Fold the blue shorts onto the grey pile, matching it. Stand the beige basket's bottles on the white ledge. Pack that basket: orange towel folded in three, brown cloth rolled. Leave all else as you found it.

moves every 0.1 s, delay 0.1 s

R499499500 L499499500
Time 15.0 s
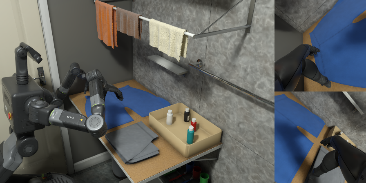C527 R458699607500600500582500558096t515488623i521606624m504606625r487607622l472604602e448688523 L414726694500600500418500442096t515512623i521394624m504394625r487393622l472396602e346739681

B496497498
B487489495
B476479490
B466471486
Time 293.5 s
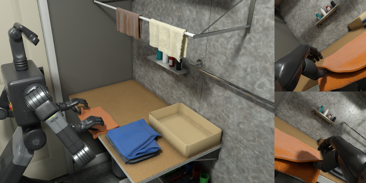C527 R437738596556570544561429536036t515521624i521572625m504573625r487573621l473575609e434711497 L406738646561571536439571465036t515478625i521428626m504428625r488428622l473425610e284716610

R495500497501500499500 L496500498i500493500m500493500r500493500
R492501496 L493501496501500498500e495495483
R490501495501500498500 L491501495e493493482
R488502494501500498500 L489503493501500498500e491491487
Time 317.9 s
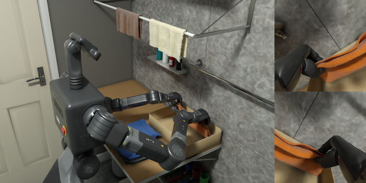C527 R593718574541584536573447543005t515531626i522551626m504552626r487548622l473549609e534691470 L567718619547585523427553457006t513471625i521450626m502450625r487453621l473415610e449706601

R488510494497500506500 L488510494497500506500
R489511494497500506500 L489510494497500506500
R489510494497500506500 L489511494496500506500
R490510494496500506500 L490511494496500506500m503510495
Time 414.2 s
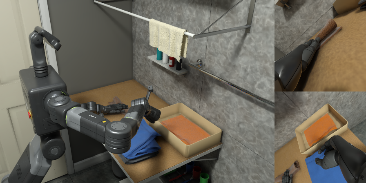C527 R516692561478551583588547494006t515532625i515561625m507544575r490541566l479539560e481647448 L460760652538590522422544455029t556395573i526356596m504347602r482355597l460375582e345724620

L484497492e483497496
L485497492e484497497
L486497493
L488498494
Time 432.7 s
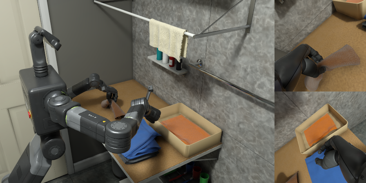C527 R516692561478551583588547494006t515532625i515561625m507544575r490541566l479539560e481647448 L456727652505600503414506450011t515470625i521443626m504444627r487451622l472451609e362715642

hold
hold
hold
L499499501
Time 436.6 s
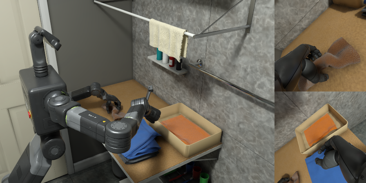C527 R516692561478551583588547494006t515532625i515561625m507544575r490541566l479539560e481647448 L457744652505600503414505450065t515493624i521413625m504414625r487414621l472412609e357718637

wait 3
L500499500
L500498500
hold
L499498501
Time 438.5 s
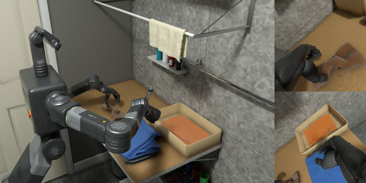C527 R516692561478551583588547494006t515532625i515561625m507544575r490541566l479539560e481647448 L455731655505600503414506450065t515493624i521413625m504414625r488413621l472411609e359715642

L488491520494501495500
L486493521493500495500
L485493523493500494500
L485495524493501494500
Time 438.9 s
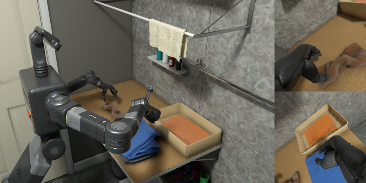C527 R516692561478551583588547494006t515532625i515561625m507544575r490541566l479539560e481648448 L449727665513599493414508450065t515493624i521413625m504414625r488413621l472411609e349711647

L484497525493501494500
L487498520495500495500
L493499511
hold
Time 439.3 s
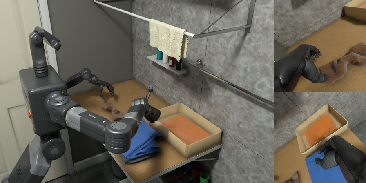C527 R516692561478551583588547494006t515532625i515561625m507544575r490541566l479539560e481648448 L444726672520597486414510450065t515493624i521413625m504414625r488413621l472411609e343708648

hold
hold
hold
hold
Rt500499500i500503501
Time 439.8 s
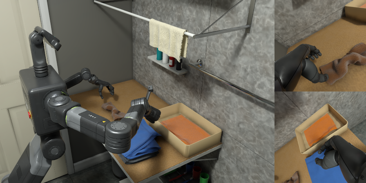C527 R516692561479551583588547494006t515532625i515561625m507544575r490541566l479539560e481648448 L444726672520597486414510450065t515493624i521413625m504414625r488413621l472411609e343708648

Rt500490502i500513503m499500511r499500503l500499501
Rt500474502i500528502m498510531r499501525l501497513
Rt501466500i503534500m497538547r496526551l499509537
Rt501466497i502529497m498559538r494558551l494540547
Ri505519496m499553519r498560531l491561531
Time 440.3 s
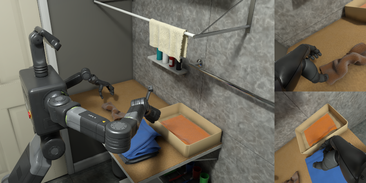C527 R516692561478551583588547494045t515510627i516587628m505553606r489541592l480536575e481648448 L445726672520597486414510450065t515493624i521413625m504414625r488413621l472411609e343708648

Rm501526503r501543506l494553508
Ri503504499m501510500r502518498
Rm500504500r501508498l501512494
Rl500507496
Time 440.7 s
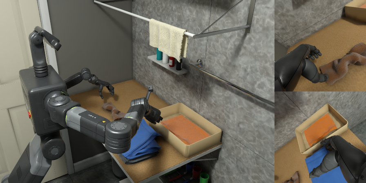C527 R516692561478551583588547494096t515489623i520603625m504603625r487603622l472598606e481648448 L445726672520597486414510450065t515493624i521413625m504414625r488413621l472411609e343708648

hold
R497499504499498498500t499509501i500494501m500495500r500494500l500494503 Lt500497500i500502500r500504500l500504500
R493499512497495494500t499515501i500488501m500489500r500488500l500489505 Lt500493500i500504500m500501500
R489500519496492492500t500515501i500488501m500489500r500488500 Lt500497500m500502500r500502500l500501500
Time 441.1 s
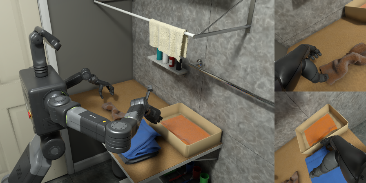C527 R515692562478553582589545495095t515493624i521602625m504604626r488603621l472599605e481648448 L445726672520597486414510450063t515492624i521414625m504414625r488415621l472414609e343708648

R487501522496492491500t500512500i500489500m500489500r500488500l500490503 Lt500497500m500501500r500501500l500501500
R486502522496492491500t500505500i500489500m500488500r500487500l500492501 L499500500t500494500i500504500m500503500
R486502522496491490500t500506500i500490500m500488500e512496520 Lt500499500i500501500m500500501l500501500
R485503523496491489500t500505500i500496500m500495500r500495500l500498500e512498520 L499500499t500501500m500502500
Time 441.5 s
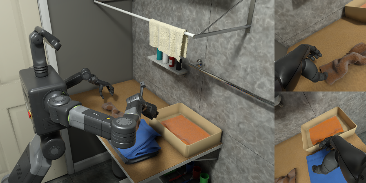C527 R510693571476560576594533503066t515507624i521586626m504589626r488587621l472585609e486648455 L444726672520597486414510450054t515486624i521419625m504416625r488416621l472416609e343708648

R484504524495491489500t500501500r500498500e513500524 L499500499
R483507525495490489500t500506500i500497500m500499500e513501526 L499501499
R483507526495489489500t500501500i500498500m500497500e512503527 L498501499m500501500
R481507527495489488500t500505500i500498500m500498500e512502530 L498501499
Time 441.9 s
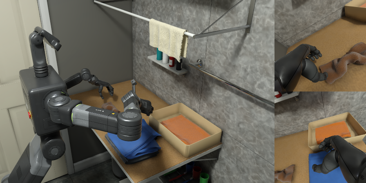C527 R502696582476570567597517517056t515512625i521582626m504584626r488583621l472585609e492648467 L444726672520597486414510450055t515488624i521418625m504417625r488417621l472415609e342708647

R480509527495489488500t500499500m500498500
R479512528494489487500i500501500 L498503498
R479512529494489487500
R478513529495489487500 L498502498
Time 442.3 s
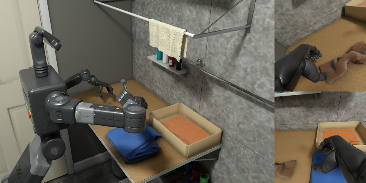C527 R494701594480580557595501532055t515512625i521582626m504582626r488583621l472585609e496649482 L443727672520597486414510450055t515488624i521418625m504418625r488417621l472415609e341709647

R478513529495488487500 L498502498
R478513529494489488500 L498501498
R479513528494491489500e501501544 L498501498
R478515527494494492500e499500545 L498502498
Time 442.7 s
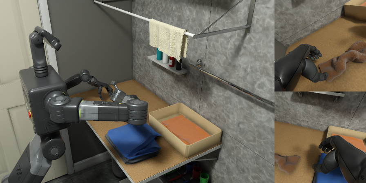C527 R485708606486587547588488547056t515512625i521583626m504582626r488583621l472585609e498651499 L443728671520597486414510450055t515488624i521418625m504418625r488417621l472415609e340709646

R478516527493497495500e496503547 L498502498
R479518526493500497500e494506545 L498502497499500501500
R480519525493501498500 L498501497
R480521523493501498500 L498502497
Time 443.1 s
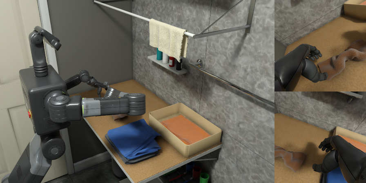C527 R477714615490591539586488550056t515512625i521583626m504582626r488583621l472585609e496652514 L442730670519597485414509450055t515488624i521418625m504418625r488417621l472415609e340709645

R480522522493501498500 L497503497
R481521522494501498500 L497503497500500501500
R481521521494501498500 L497503497
R482522520494501499500 L498502497499500501500
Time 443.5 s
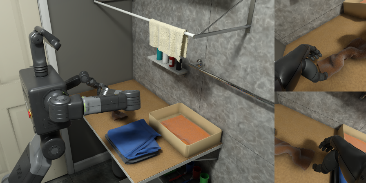C527 R469724625493595530586491550056t515512625i521583626m504582626r488583621l472585609e491656531 L441731670518597485414508450055t515488624i521418625m504418625r488417621l472415609e339709645

R482522520494501499500 L498502496
R486516515496500499500 L498502497
R493507507498500499500
hold
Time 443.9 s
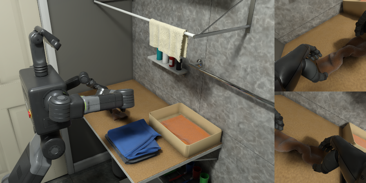C527 R462732632494597523586493550056t515512625i521583626m504582626r488583621l472585609e483661543 L440733669518597484414507450055t515488624i521418625m504418625r488417621l472415609e338709644

R500499498
hold
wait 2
R500499499
R501499498 L500498498
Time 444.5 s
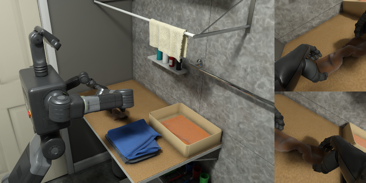C527 R462732632495597523586493550056t515512625i521583626m504582626r488583621l472585609e482661544 L440733669518597484414508450055t515488624i521418625m504418625r488417621l472415609e338709644

hold
hold
hold
R500502499 L500502499
R500506499 L500506498500500501500
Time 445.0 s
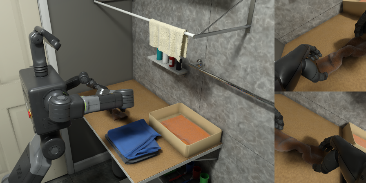C527 R463733632495597523586493550056t515512625i521583626m504582626r488583621l472585609e483662544 L440733669518597484414508450055t515488624i521418625m504418625r488417621l472415609e338709644

R499509499500500501500 L500510497
R499511500e497513500 L500511497500500501500
R499514500499500501500e497516498 L500514497499500501500
R500516499499500501500e496519498 L501515497499500501500
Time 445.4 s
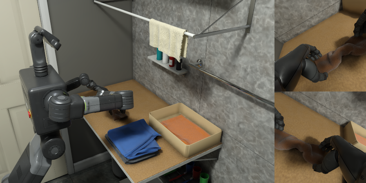C527 R462736632494597523586494550056t515512625i521583626m504582626r488583621l472585609e482664544 L440736668517597484414506450055t515488624i521418625m504418625r488417621l472415609e338710643

R500514499e496516499 L501514497
R500513499500500501500 L500513497500500501500
R500510500 L500510497500500501500
R499508499500500501500e497511499 L501507498500500501500
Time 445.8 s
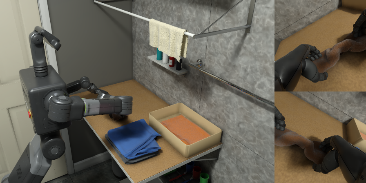C527 R462743632493597522587496550056t515512625i521583626m504582626r488583621l472585609e481671543 L440743667515597483414505450055t515488624i521418625m504418625r488417621l472415609e338712641

R499504499e498509498 L501504498
Re499505499 L500501499
hold
hold
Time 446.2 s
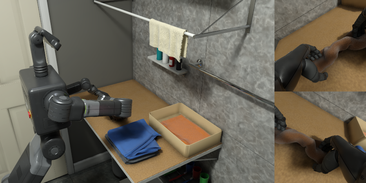C527 R462745632492597521587496550056t515512625i521583626m504582626r488583621l472585609e480674543 L440745667514597483414504450055t515488624i521418625m504418625r488417621l472415609e339713641

hold
Rt500505500i500495500m500494500r500494500l500495500 Lt500494500i500506500m500506500r500506500l500505500
Rt500511500i500489500m500488500r500489500l500489500 Lt500489500i500511500m500511500r500511500l500511500
Rt500512500i500488500m500488500r500488500l500489500 Lt500488500i500512500m500512500r500512500l500511500
Rt500511500i500488500m500487500r500488500l500489500 Lt500489500i500511500m500512500r500512500l500511500
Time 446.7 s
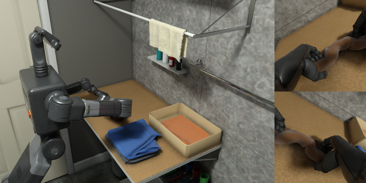C527 R462745632492597521587496550038t515520625i521573626m504573626r488574622l472575609e480674543 L440745667514597483413504450037t515480624i521428625m504427625r488426621l472425609e339713641

Rt500510500i500487500m500487500r500488500l500489500 Lt500490500i500511500m500512500r500512500l500512500
Rt500511500i500491500m500494500r500489500l500489500 Lt500491500i500510500m500511500r500511500l501511500
Rt500505499i500493499m500493499r500495500l500494500 Lt500491500i500505500m500506499r500505500l501506500
Rt500506499i500496499r500497500l500497500 Lt500496500i500505500m500505499r500504500l500503500
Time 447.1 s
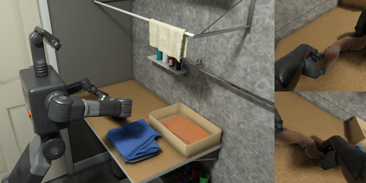C527 R462745632492597521587496550020t515528625i521563626m504564626r488562622l472564609e480674543 L440745667514597483413504450020t515472625i521437626m504437626r488438622l472436610e339713641

Rt500504499m500497499r500496500l500496500 Lt501495500
Rt501508498i500495499m500497499r500494500l500495500 Lt501495498i500504499r500506500l500505500
Rt501509498 Lt501490497i500506498m500505498r500506500l500506500
Ri500495499 Lr500506500
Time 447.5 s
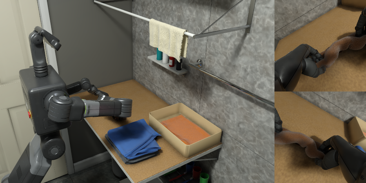C527 R462745632492597521587496550016t515531624i521561625m504562626r488558622l472559610e480674543 L440745667514597483413504450016t514470625i521439626m504438626r487442622l472440610e339713641

Lt501491498m500505499
Rm500497499l501499500 Li499505499
Ri500495499r500498500
hold
Rt500507499m500496499l500499500 Ll500501500
hold
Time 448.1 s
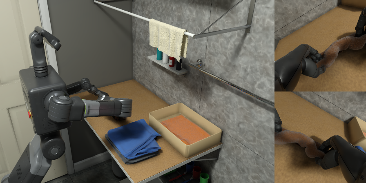C527 R462745632492597521587496550013t515533624i521560626m504561626r487556622l473557609e480674543 L440745667514597483413504450014t514469625i521440626m504440626r487445622l472444610e339713641

Rt500507498i500495498r500498499 Lt501492499i500504499
Ri500494498l500499500 Lt501493499
Rt500506499 Lr500502499
Ri499495499r500498500l500499500 Lt501494499r500503499l501501500
Rt500507499i499494499m501496499 Li500504499
Lt501495499
Rt500505499i500495499r500498499l500499500 Li500503499
Rr500497499
Rt500504499l500499500 Lt501495499
hold
Rt500504499
Rt500504499i500496499
Rm500497499 Lt500496499
Rt500504499 L500499499
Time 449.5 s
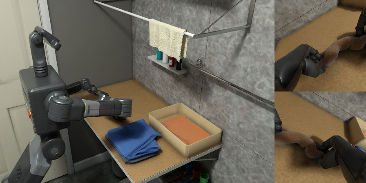C527 R462744632492597522587496550013t516532625i522560626m504560626r487553622l472554609e480674543 L440745667514597483413504450015t515470625i521440626m504440626r487446622l473446609e339713641

R500497497 L500496500
R501493496 L500492501
R502490495t499504499 L501489503
R503488495499500501500i499497499 L501487503500500501500
R503486495 L501485503499500501500
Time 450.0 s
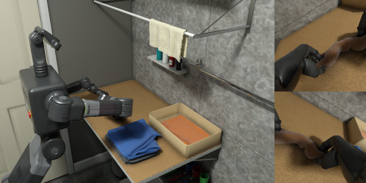C527 R463742631492597521587497550013t515531625i522559626m504560626r487553622l472554609e482671541 L440742668514597483413504450015t514470625i521440626m504441626r487447622l473446609e339711643

R503485494 L502484503
R503483494 L503483502
R504482494500500501500 L504482501500500501500
R505482494 L503481501
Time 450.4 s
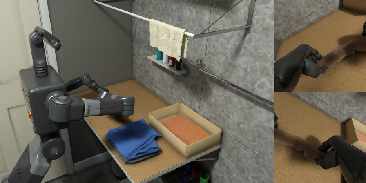C527 R464737629491597520587498550013t515531625i521559626m504560626r487553622l472554609e484668540 L441737669513597482413502450015t514470625i521440625m504441626r487447622l473446609e341710645

R506483495 L503482501
R506483496 L504483501
R505484497499500501500 L504484501499500501500
R506485497 L503485500
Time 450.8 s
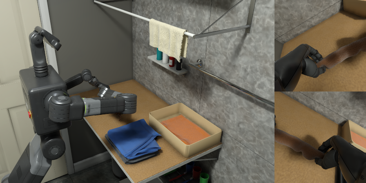C527 R466730628490597520587499550013t515531625i521559626m504560626r487553622l472554609e486664537 L443730670512598482413502450014t514470625i521440625m504441626r487447622l473446609e344708648

R506487498 L502486500
R505488498 L502488500
R504490498 L502490500
R502493498 L502493499
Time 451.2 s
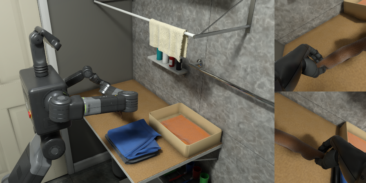C527 R469724627489597519587500550014t515531625i521559626m504560626r487553622l472554609e488660535 L444724671511597481413500450014t514470625i521440625m504441626r487447622l473446609e347706651

hold
hold
R500499499 L499499499
hold
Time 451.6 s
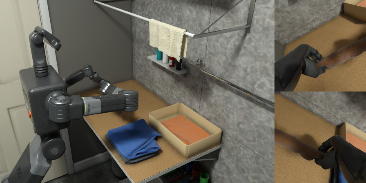C527 R469723627489597519587500550014t515531625i521559626m504560626r487553622l472554609e488660535 L444723671511597481413500450014t514470625i521440625m504441626r487447622l473446609e347706651

hold
hold
hold
hold
hold
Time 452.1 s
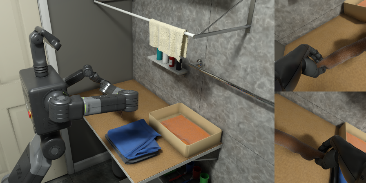C527 R469723627489597519587500550014t515531625i521559626m504560626r487553622l472554609e488660535 L444723671511597481413500450014t514470625i521440625m504441626r487447622l473446609e347706651

hold
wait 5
R505491497 L504491498501500500500
R509483496501500499500 L509483497501500499500
R512478495501500498500 L512478496502500499500
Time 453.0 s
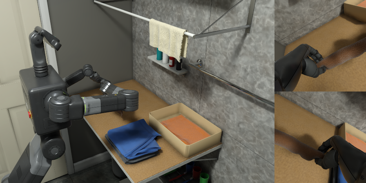C527 R471721627489597520587499550014t515531625i521559626m504560626r487553622l472554609e489659535 L445721671512598481413501450014t514470625i521440625m504441626r487447622l473446609e348706652

R513479494500500498500 L512478495502500499500
R514479493500500498500 L512478495501500498500
R514480492500500498500 L513480494501500498500
R516482491501500497500 L515483492502500498500
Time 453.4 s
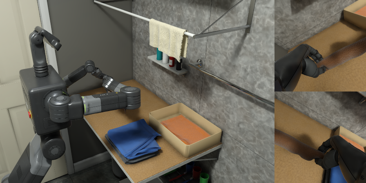C527 R476713625492598520587497550013t515531625i521559626m504560626r487553622l472554609e491654531 L451713669514598483413504450014t514470625i521440625m504441626r487447622l473446609e354704654

R517486489501500497500 L516486491502500498500
R518489487501500497500 L517489489502500498500
R520491486501500496500 L519490488503500497500
R521492485501500496500 L520491486504500496500
